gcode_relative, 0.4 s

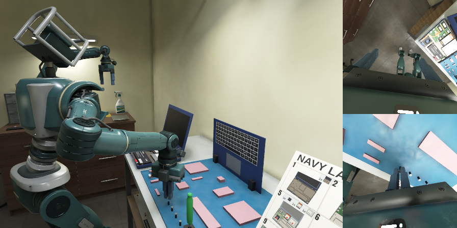R 170 -517 44, 1 -1 -100, 24 -97 1, 6. L 472 250 406, 0 0 -100, 0 -100 0, 110. Base. Camera -335 -930 490, 77 60 -21, 62 -79 -1

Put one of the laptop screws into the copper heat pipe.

T1 G91 G1 X43.3 Y51.9 Z6.3 A0.1 B0.3 C4.9 S3.9
